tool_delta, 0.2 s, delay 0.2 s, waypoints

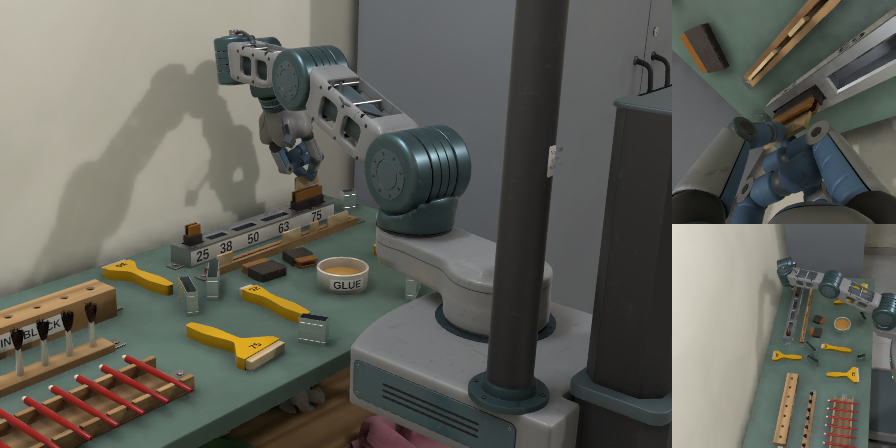R -51 514 1800, 31 90 31, -78 6 62, 0, tips 0 -11 158, -15 0 128, 0 8 157, 23 0 97. Base. Camera 615, 1 33 95, 100 -2 0

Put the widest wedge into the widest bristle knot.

R505501509500500500500t500508496i497500497m500489494r501500502 B500500500
